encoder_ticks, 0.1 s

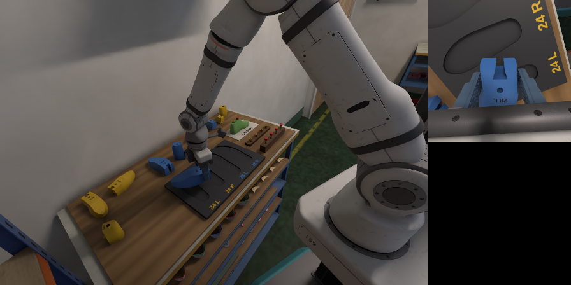R joints 60 34 116 0 30 -59, 293 -410 91, 0 0 -100, 1 100 0, 52. Torso joints 574. Base. Camera 462 78 589, -34 -74 -58, -88 47 -8
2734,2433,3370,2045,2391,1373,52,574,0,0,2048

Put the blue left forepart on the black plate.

2782,2423,3391,2046,2379,1527,36,574,0,0,2048
